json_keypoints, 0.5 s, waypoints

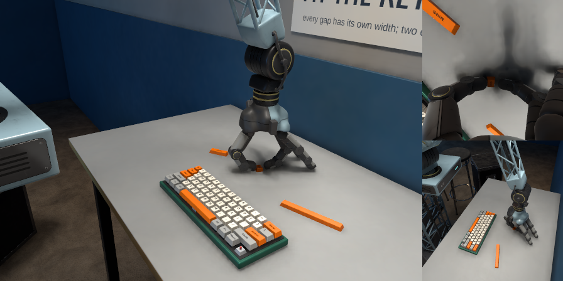R 641 -126 4, 0 1 -100, 89 -47 0, 20, tips 0 -23 158, 30 124 157, 0 21 160, -30 124 157. Camera 46 -631 437, 59 69 -42, 76 -65 1
{"arm": {"points": [641.5, -126.6, 123.5, 623.8, -116.7, 3.6, 659.1, -135.3, 3.5], "thumb": [0.0, -22.7, 157.9], "index": [30.3, 124.3, 157.3], "middle": [0.0, 20.6, 160.0], "ring": [-30.3, 124.2, 157.1]}}

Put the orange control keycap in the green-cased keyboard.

{"arm": {"points": [641.3, -122.6, 130.7, 628.4, -116.2, 10.7, 654.9, -129.8, 10.8], "thumb": [0.0, -17.2, 157.9], "index": [30.3, 124.7, 156.7], "middle": [0.0, 15.5, 160.0], "ring": [-30.3, 124.5, 156.8]}}
